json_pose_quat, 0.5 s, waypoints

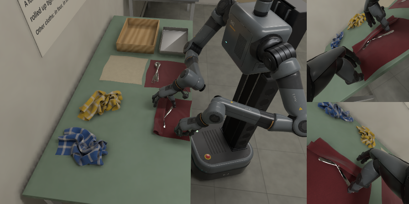R 488 65 46, 0 0 -100, 94 -35 0, 88, tips 16 -6 124, 28 99 125, 6 99 125, -13 40 67. L 434 268 47, 0 0 -100, -93 38 0, 29, tips 17 -24 123, 26 -70 124, 6 -70 124, -13 -40 67. Base. Camera 729 864 963, -15 -66 -73, -98 21 1
{"right": {"position": [0.488, 0.065, 0.046], "rotation": [0.001, 0.821, 0.570, 0.002], "gripper": 0.088, "thumb": [0.016, -0.006, 0.124], "index": [0.028, 0.099, 0.125], "middle": [0.006, 0.099, 0.125], "ring": [-0.013, 0.040, 0.067]}, "left": {"position": [0.434, 0.268, 0.047], "rotation": [0.002, -0.558, 0.830, -0.002], "gripper": 0.029, "thumb": [0.017, -0.024, 0.123], "index": [0.026, -0.070, 0.124], "middle": [0.006, -0.070, 0.124], "ring": [-0.013, -0.040, 0.067]}, "base": [0.000, 0.000, 0.000]}

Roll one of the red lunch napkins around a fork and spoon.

{"right": {"position": [0.490, 0.066, 0.031], "index": [0.028, 0.098, 0.125], "ring": [-0.014, 0.040, 0.066]}, "left": {"gripper": 0.030, "index": [0.026, -0.069, 0.124], "middle": [0.006, -0.069, 0.124]}}
